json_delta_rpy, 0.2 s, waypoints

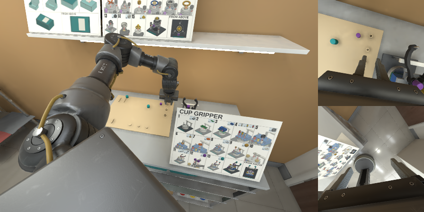R 528 -289 375, 0 0 -100, 0 -100 0, 110. L 573 407 105, 25 16 -96, 55 -84 0, 27. Base. Head 44 44. Camera 110 57 636, 52 49 -70, 69 -73 0

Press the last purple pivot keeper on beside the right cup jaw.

{"right": {"position": {"x": 0.3, "y": 0.3, "z": 0.8}}, "left": {"position": {"x": 10.0, "y": 45.0, "z": -26.2}, "rotation": {"roll": -0.1, "pitch": 0.1, "yaw": 1.2}, "grip": 0.27}}
